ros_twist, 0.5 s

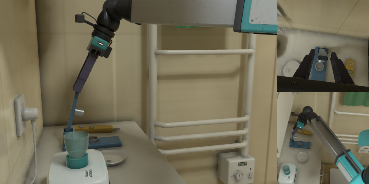R 88 877 200, -31 32 -89, 72 70 0, 44. Camera -536 272 331, 84 51 -17, 52 -85 0

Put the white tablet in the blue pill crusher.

twist: {linear: {x: 0.031, y: -0.038, z: -0.001}, angular: {x: -0.01, y: -0.01, z: 0.00}}
gripper: {position: 0.044}
